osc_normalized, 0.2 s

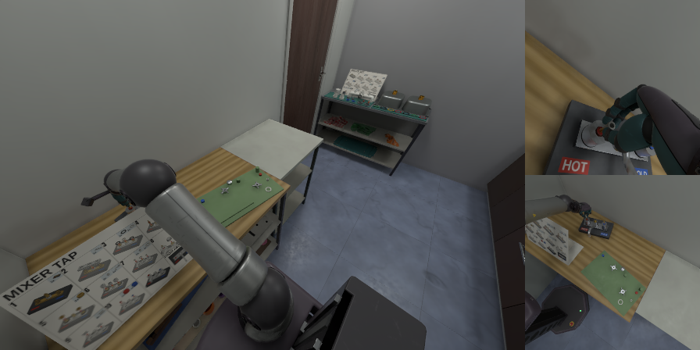R 772 88 123, 6 1 -100, 100 6 6, 3, tips 15 37 124, 24 54 125, 6 57 125, -10 43 56, -22 42 51. Base. Camera -5 90 756, 46 -56 -68, -77 -64 0

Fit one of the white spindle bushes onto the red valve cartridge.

[-0.005, -0.004, -0.046, 0.000, 0.000, 0.000, 1.00, 0.000, 0.000, 0.000, 0.000, 0.000, 0.000, 0.000, 0.000, 0.000, 0.000, 0.000, 0.000, 0.000, 0.000, 0.000, 0.000, 0.000, 0.000]
